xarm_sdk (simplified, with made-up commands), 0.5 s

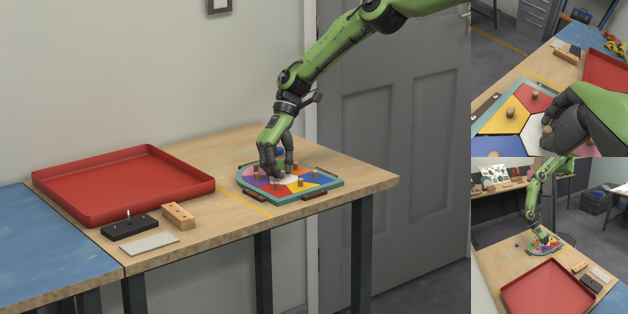R 71 -690 32, 4 22 -97, 85 -53 -9, 15, tips 14 32 125, 24 62 126, 6 62 125, -10 41 63. Base. Camera 1758 -85 727, -86 -37 -34, -38 92 -4
arm.set_servo_cartesian([70.7, -690.5, 32.4, -174.9, -12.0, 57.0])
arm.set_gripper_position(135)
arm.move_thumb(14.2, 32.1, 124.5)
arm.move_index(24.2, 62.4, 125.6)
arm.move_middle(5.8, 62.2, 125.0)
arm.move_ring(-9.7, 40.6, 63.1)
base.move(0.0, 0.0, 0.0)

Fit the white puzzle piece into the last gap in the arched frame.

arm.set_servo_cartesian([71.0, -690.5, 44.8, -173.9, -13.7, 57.0])
arm.set_gripper_position(281)
arm.move_thumb(15.0, 22.7, 124.6)
arm.move_index(24.2, 71.2, 125.6)
arm.move_middle(5.8, 71.2, 124.9)
arm.move_ring(-9.7, 40.4, 66.1)
